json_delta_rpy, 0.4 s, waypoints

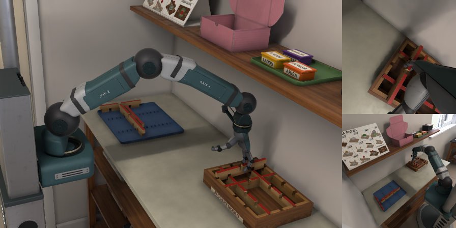R 595 -201 108, -60 9 -80, 79 -12 -61, 96, tips 15 -36 106, 23 130 107, 2 130 108. Base. Camera -215 -1279 908, 42 80 -42, 89 -45 5

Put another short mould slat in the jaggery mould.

{"arm": {"position": {"x": 0.0, "y": -0.1, "z": -10.4}, "rotation": {"roll": -0.1, "pitch": -0.1, "yaw": 0.0}, "thumb": {"thumb_x": 0.0, "thumb_y": -0.4, "thumb_z": -0.5}, "index": {"index_x": -25.5, "index_y": 0.8, "index_z": -6.7}, "middle": {"middle_x": 23.5, "middle_y": -8.3, "middle_z": 2.0}}}
